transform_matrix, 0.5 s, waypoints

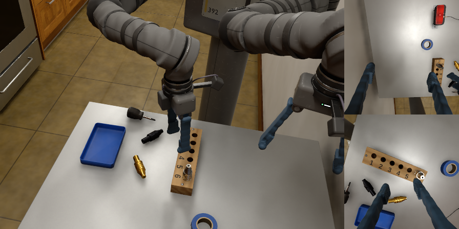R 544 67 129, -3 8 -100, 64 77 5, 56. L 589 340 281, 0 0 -100, 11 -99 0, 124. Camera 1099 304 759, -67 -31 -68, -48 88 7
right matrix: -0.767 0.641 -0.028 0.544 0.637 0.766 0.083 0.067 0.075 0.046 -0.996 0.129; gripper: 0.056
left matrix: 0.993 0.114 0.000 0.589 0.114 -0.993 -0.001 0.340 -0.001 0.001 -1.000 0.281; gripper: 0.124

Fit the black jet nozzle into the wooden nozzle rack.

right matrix: -0.881 0.450 0.146 0.461 0.448 0.893 -0.049 -0.025 -0.152 0.023 -0.988 0.097
left matrix: 0.993 0.115 0.000 0.589 0.115 -0.993 0.000 0.340 0.000 0.000 -1.000 0.281
